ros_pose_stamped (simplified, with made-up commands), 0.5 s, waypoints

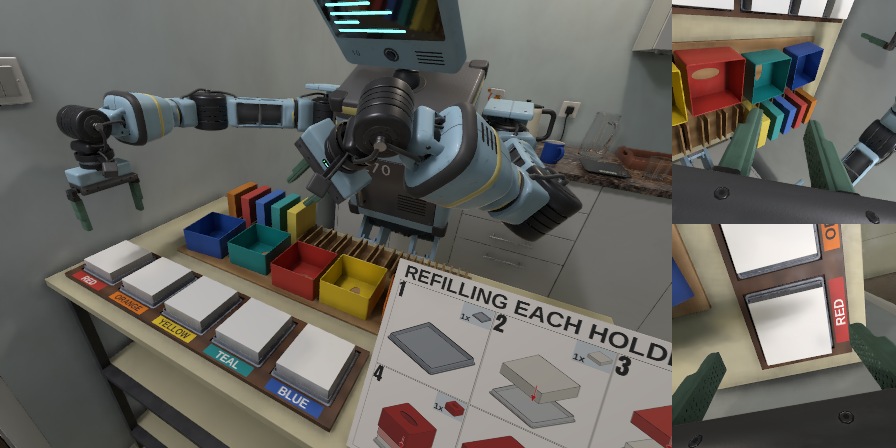R 601 -513 965, 0 1 -100, 100 -1 0, 110. L 531 -32 1125, -22 -70 -68, 0 -70 72, 38. Base. Camera 955 243 1339, -78 -38 -49, -47 88 5
right_pose: {position: {x: 0.6008, y: -0.5125, z: 0.9652}, orientation: {x: -0.709, y: -0.705, z: -0.002, w: 0.002}}
right_gripper: {position: 0.1100}
left_pose: {position: {x: 0.5306, y: -0.0320, z: 1.1246}, orientation: {x: 0.916, y: -0.042, z: -0.102, w: 0.386}}
left_gripper: {position: 0.0378}
base: {forward: 0.0000, left: 0.0000, turn_left: 0.000}

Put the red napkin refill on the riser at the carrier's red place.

right_pose: {position: {x: 0.5990, y: -0.5103, z: 0.9677}, orientation: {x: -0.709, y: -0.705, z: -0.002, w: 0.001}}
left_pose: {position: {x: 0.5284, y: -0.0294, z: 1.1259}, orientation: {x: 0.916, y: -0.042, z: -0.101, w: 0.387}}
base: {forward: -0.0444, left: 0.0619, turn_left: 0.002}
